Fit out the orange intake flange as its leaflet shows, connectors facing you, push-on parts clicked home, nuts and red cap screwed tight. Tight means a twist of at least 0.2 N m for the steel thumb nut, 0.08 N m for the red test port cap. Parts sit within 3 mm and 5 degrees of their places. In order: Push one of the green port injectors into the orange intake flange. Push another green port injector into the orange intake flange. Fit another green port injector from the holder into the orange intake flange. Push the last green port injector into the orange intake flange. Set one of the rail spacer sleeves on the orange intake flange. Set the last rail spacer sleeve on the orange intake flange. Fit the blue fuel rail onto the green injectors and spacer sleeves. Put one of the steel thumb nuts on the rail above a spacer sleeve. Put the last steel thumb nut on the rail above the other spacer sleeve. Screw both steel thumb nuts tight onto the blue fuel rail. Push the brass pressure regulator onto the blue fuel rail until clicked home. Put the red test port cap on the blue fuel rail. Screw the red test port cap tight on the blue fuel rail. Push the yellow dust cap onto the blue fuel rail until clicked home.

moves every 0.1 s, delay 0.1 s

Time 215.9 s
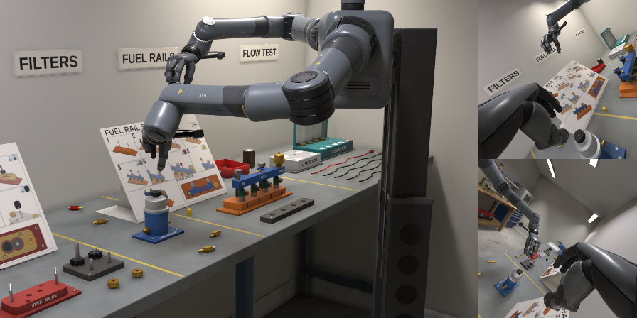C513 R454550696485590458466455417050t517513624i527580625m506580624r487540566e546502774 L449588615487589543526545415033t517478623i526429625m506429625r487460567e536538534

B498499551
R499500500 B498499538
L499500501 B499499523
L500499503
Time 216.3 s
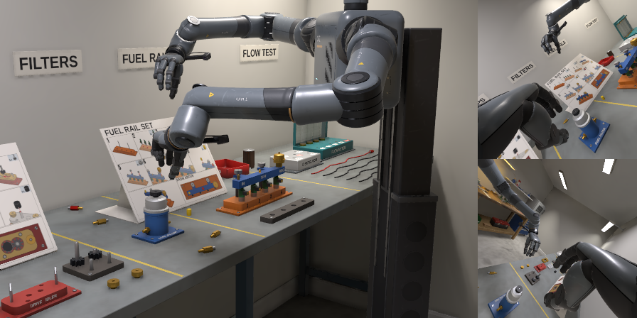C513 R450550674492590456480456413050t517513624i527580625m506580624r487540566e528502765 L458588594480589541539545420033t517478623i526429625m506429625r487460567e556538527

R501500504499501500500 L500499504
hold
R500500501500500500500
hold
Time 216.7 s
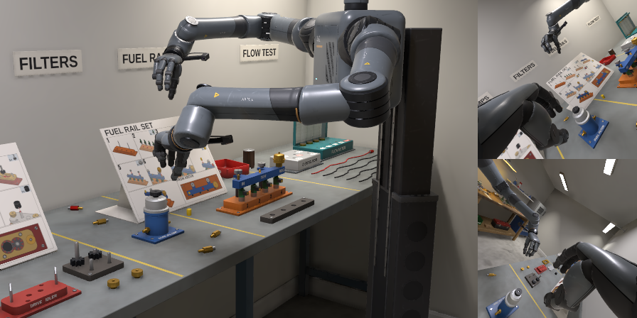C513 R450550673493589455480455413050t517513624i527580625m506580624r487540566e527502765 L458587593480589540540545420033t517478623i526429625m506429625r487460567e558538527

hold
hold
hold
hold
